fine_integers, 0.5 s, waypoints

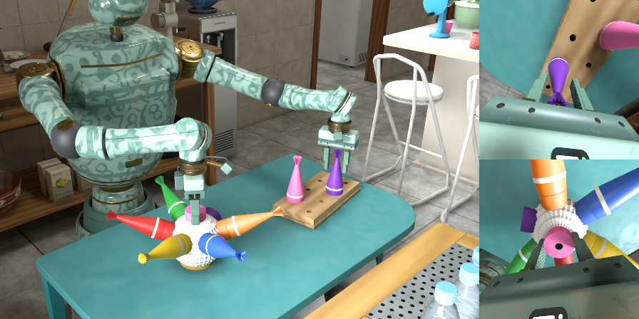R 605 -50 139, 0 0 -100, 87 -50 0, 49. L 595 463 117, 0 1 -100, -88 -47 0, 46. Base. Camera 1556 -628 803, -72 54 -42, 60 80 0
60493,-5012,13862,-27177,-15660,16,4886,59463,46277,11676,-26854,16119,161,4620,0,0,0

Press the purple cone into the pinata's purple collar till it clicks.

60456,-5048,14128,-27182,-15662,0,4400,59440,46252,10882,-26824,16114,112,2820,4,-3,-4
